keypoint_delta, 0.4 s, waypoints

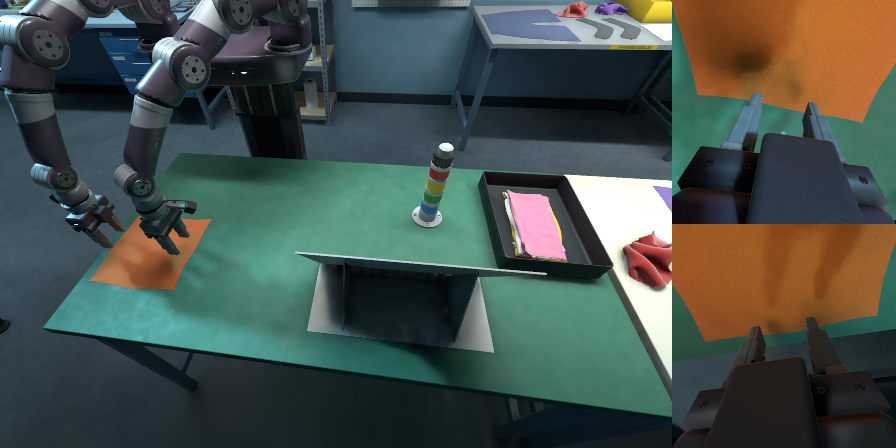R -669 655 539, 0 100 0, -13 0 -99, 50. L -466 653 509, 0 100 -1, 13 1 99, 50. Base. Camera 1503, -3 76 65, 100 4 0

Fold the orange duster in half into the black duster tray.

R498534499 L501536503 B500500500
